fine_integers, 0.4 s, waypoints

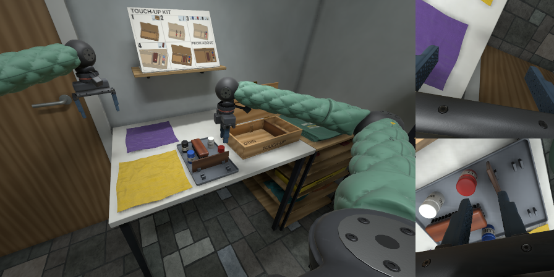R 597 -467 135, 0 -1 -100, -93 38 0, 33. L 904 -66 247, 0 0 -100, 0 100 0, 110. Base. Head -35 32. Camera 136 -57 523, 69 -48 -54, -57 -82 0
59682,-46749,13484,17527,-26065,99,3325,90418,-6563,24673,9,-31395,-48,11000,0,0,0,-6107,5602

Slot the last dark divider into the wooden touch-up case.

59625,-40498,11139,19886,-24255,-33,3025,90407,-6558,24692,9,-31406,-52,11000,-2,0,-3,-6085,5604
